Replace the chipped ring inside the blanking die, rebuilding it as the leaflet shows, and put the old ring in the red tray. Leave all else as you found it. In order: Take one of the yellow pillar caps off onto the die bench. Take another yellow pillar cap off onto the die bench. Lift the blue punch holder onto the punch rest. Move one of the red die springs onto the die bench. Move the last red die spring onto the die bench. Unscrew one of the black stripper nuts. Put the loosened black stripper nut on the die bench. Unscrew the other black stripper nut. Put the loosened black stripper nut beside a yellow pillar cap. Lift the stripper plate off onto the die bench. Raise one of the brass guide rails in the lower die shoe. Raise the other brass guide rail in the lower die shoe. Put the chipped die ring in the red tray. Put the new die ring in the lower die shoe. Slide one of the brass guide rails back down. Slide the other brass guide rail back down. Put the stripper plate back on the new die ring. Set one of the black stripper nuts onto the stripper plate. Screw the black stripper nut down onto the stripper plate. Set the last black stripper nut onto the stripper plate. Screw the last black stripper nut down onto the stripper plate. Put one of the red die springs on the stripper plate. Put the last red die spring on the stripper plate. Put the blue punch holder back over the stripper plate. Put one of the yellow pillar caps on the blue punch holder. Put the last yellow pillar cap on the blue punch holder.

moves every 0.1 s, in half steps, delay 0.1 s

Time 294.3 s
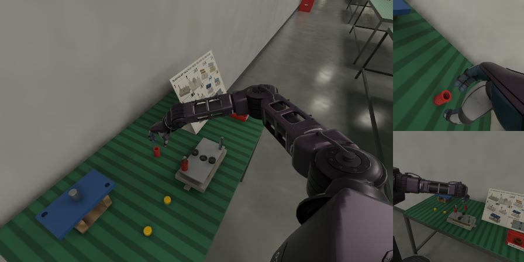C543 R464647387501600499412501547040t512513604i520566605m505566606r491534556l482533549e548580371

R491512508
hold
hold
hold
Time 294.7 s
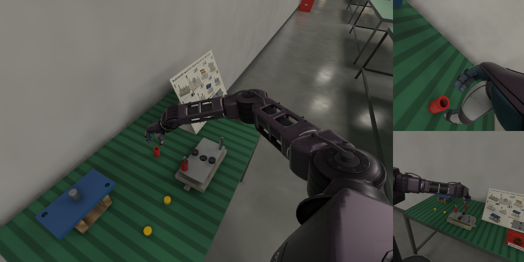C543 R460651390500600499412501547040t512513604i520566605m505566606r491534556l482533549e543583369

hold
hold
hold
R503498497
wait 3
R498524496
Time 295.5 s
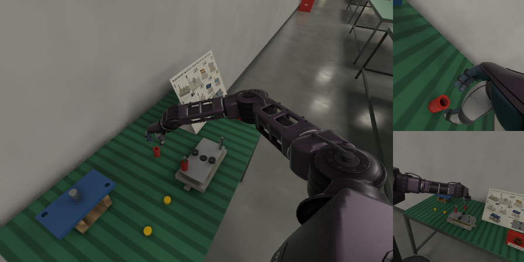C543 R461651391500600499412500547040t512513604i520566605m505566606r491534556l482533549e543583369

R498550496
R498560496
R500550497
R503528497
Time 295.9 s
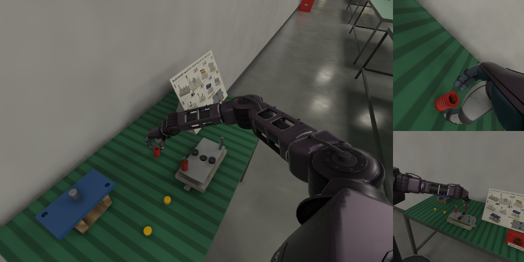C543 R460660390500600499412501547040t512513604i520566605m505566606r491534556l482533549e541587368

R503510497
hold
R500498497t500506501i500494500m500493500
Rt500512501i500488500m500487500
